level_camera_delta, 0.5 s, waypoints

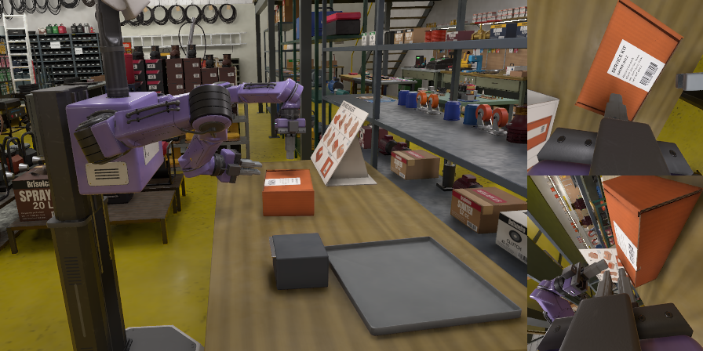R -34 354 1294, 86 22 45, -25 97 1, 14. L 78 338 1379, -2 98 -18, -97 -6 -22, 0. Base. Camera 486, -1 28 96, 100 3 0

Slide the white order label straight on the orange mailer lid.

R488561512500499500500 L512554439509510496501 B500500500
